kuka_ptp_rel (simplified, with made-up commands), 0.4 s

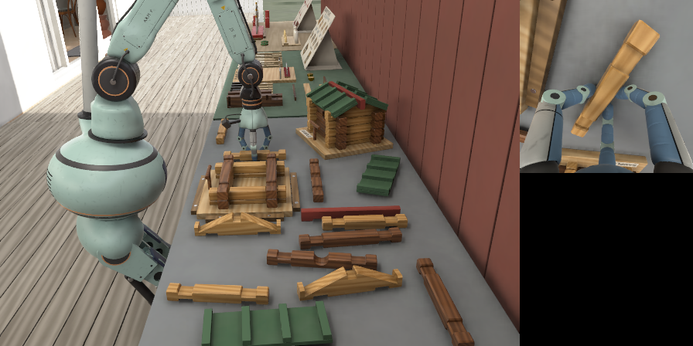R joints 17 24 130 8 18 -88, 330 -107 19, 0 0 -100, 44 90 0, 28, tips 0 -26 146, 16 12 144, -16 12 144. Torso joints 264. Base. Camera -182 -1366 604, 35 83 -43, 91 -40 -5

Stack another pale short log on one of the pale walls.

PTP_REL {A1 2.99, A2 -4.90, A3 0.75, A4 -0.21, A5 4.29, A6 -2.57}
GRIP(12.6)
